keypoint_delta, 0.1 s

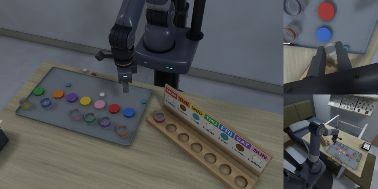R -71 736 715, -1 100 0, -11 0 99, 21. Base. Camera 871, -1 74 68, 100 1 0

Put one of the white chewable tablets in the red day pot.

R547504472504501505501501496 B500500500
